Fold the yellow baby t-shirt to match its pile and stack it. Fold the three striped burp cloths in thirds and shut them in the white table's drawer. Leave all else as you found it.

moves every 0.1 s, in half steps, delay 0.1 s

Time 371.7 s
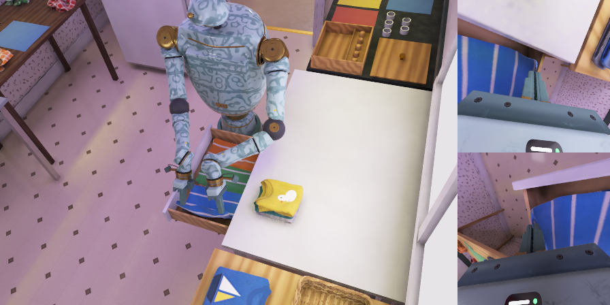C551 R412867472485585450524552582002e409819570 L455868459510583445476449418002e514805517

R510520532 L509518534
R511518536502500499500 L511516534
R513516537 L513514537
R511514536 L512514539502500501500
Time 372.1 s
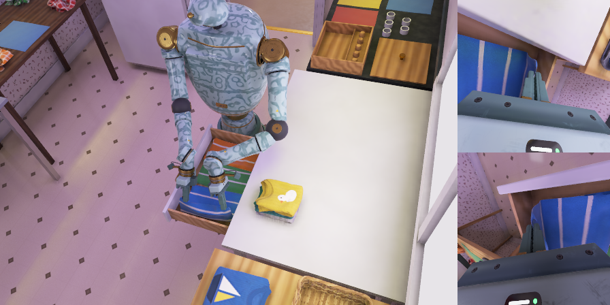C551 R414872479486586451524551582002e410825577 L457872466511583445475449418002e517808519

R511514536e495522532 L511514536
R509516536502500501500 L511516534
R511518534 L509518534
R509518534 L509520536e510508507
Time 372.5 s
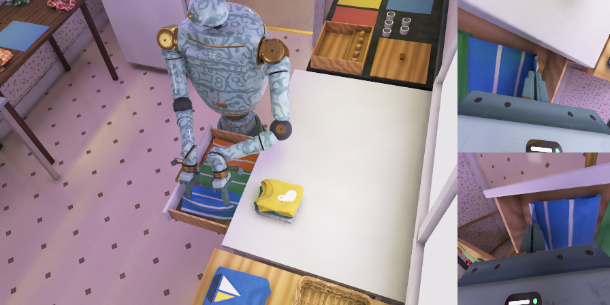C551 R417876487486586452524551583002e410830585 L459876475511583446476449417002e522812522

R509518534 L511518534501498498500
R509520534 L511518534
R509522534 L509520534
R510522532 L510522532
